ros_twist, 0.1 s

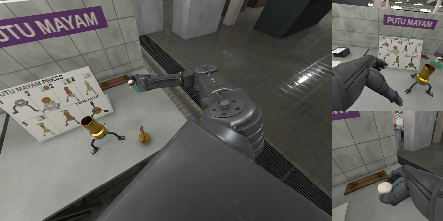R 655 -315 132, 66 41 -63, 52 -85 0, 30, tips 12 18 104, 20 60 105, 5 61 105, -8 34 49, -18 34 44. L 442 271 281, 6 -71 -71, -100 -9 1, 81, tips 13 10 103, 18 -89 104, 3 -90 105, -11 -90 102, -24 -88 86. Base. Camera 102 -53 629, 38 -42 -82, -74 -68 0

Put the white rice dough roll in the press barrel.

right_twist: {linear: {x: -0.078, y: 0.191, z: 0.112}, angular: {x: -0.01, y: 0.00, z: 0.40}}
right_gripper: {position: 0.015}
right_thumb: {thumb_x: 0.000, thumb_y: 0.000, thumb_z: 0.000}
right_index: {index_x: 0.000, index_y: 0.000, index_z: 0.000}
right_middle: {middle_x: 0.000, middle_y: 0.000, middle_z: 0.000}
right_ring: {ring_x: 0.000, ring_y: 0.000, ring_z: 0.000}
right_little: {little_x: 0.000, little_y: 0.000, little_z: 0.000}
left_twist: {linear: {x: 0.000, y: 0.000, z: 0.000}, angular: {x: 0.00, y: 0.00, z: 0.00}}
left_gripper: {position: 0.081}
left_thumb: {thumb_x: 0.000, thumb_y: 0.000, thumb_z: 0.000}
left_index: {index_x: 0.000, index_y: 0.000, index_z: 0.000}
left_middle: {middle_x: 0.000, middle_y: 0.000, middle_z: 0.000}
left_ring: {ring_x: 0.000, ring_y: 0.000, ring_z: 0.000}
left_little: {little_x: 0.000, little_y: 0.000, little_z: 0.000}
cmd_vel: {linear: {x: 0.000, y: 0.000}, angular: {z: 0.00}}
